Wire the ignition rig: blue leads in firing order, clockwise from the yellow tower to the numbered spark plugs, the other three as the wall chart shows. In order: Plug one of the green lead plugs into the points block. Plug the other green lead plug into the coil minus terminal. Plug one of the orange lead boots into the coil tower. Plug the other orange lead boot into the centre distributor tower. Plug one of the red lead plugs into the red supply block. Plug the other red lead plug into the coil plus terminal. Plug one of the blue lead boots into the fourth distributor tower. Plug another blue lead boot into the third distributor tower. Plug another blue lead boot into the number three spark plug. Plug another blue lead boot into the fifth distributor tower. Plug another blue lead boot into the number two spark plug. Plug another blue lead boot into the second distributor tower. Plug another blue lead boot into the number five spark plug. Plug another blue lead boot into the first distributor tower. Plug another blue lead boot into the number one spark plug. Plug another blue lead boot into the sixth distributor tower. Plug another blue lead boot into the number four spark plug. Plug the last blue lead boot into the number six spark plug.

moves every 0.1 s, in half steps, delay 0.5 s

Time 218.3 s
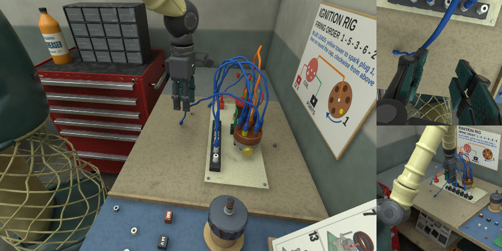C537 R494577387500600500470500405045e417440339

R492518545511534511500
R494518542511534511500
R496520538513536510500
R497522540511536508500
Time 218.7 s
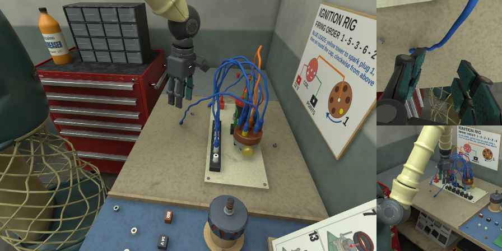C537 R491581399491600505446499416050e421441348

R496524541513534507500
R494528542513534507500e524524487
R494532540514534506500e525526483
R496542538514534506500
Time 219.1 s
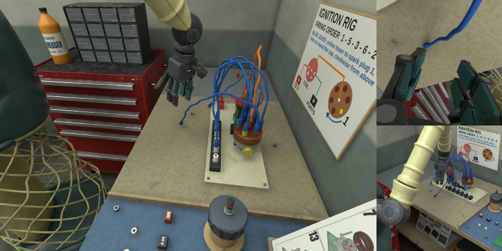C537 R489585409486598515425499433050e425444351

R496550541514532506500
R496552535511528503500
R497542520508518500500
R497526508506508500500
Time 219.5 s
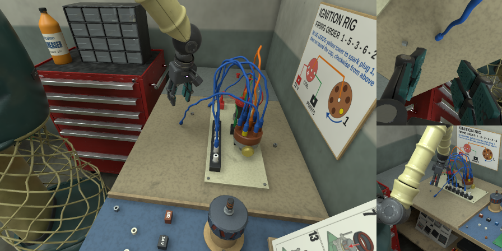C537 R488591418485595527411499455050e430448351

R497512503
hold
hold
hold
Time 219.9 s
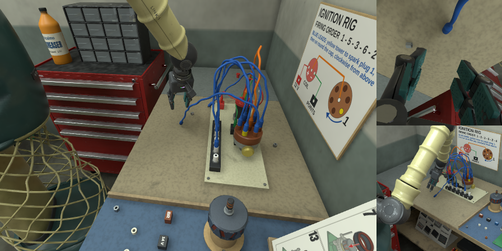C537 R488601425489592538403499476050e436455351

R499506504489500497472
R499514510477500494500
R497518520469500492500
R496520521466502489500
